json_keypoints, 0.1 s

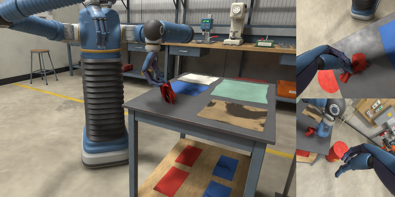R 770 -32 1062, -5 -1 -100, 96 26 -5, 42, tips 15 13 144, 23 70 142, 6 70 142, -11 70 137. L 881 229 889, 26 54 -80, 34 72 60, 1, tips 15 -27 144, 23 -44 142, 6 -44 143, -11 -42 138. Camera 1753 -79 1141, -91 25 -34, 26 97 2
{"right": {"points": [776.0, -30.6, 1182.2, 739.8, -40.4, 1064.1, 799.7, -24.3, 1060.7], "thumb": [15.0, 12.8, 144.4], "index": [23.1, 69.9, 142.1], "middle": [6.0, 69.8, 141.9], "ring": [-10.6, 70.4, 137.4]}, "left": {"points": [850.0, 163.7, 985.3, 884.4, 236.6, 895.8, 877.0, 221.2, 883.0], "thumb": [14.6, -27.5, 144.2], "index": [23.4, -43.7, 141.7], "middle": [5.8, -44.0, 142.9], "ring": [-10.7, -41.8, 137.8]}}

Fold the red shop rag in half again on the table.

{"right": {"points": [775.9, -30.7, 1182.3, 739.7, -40.6, 1064.2, 799.7, -24.5, 1060.8], "thumb": [15.1, 12.7, 144.4], "index": [23.0, 69.4, 142.3], "middle": [6.0, 69.2, 142.2], "ring": [-10.6, 70.0, 137.3]}, "left": {"points": [845.4, 139.9, 978.2, 881.0, 216.0, 892.0, 874.4, 202.1, 879.3], "thumb": [15.9, -44.6, 143.3], "index": [20.9, -36.7, 138.3], "middle": [5.3, -38.4, 139.7], "ring": [-10.7, -42.5, 137.7]}}
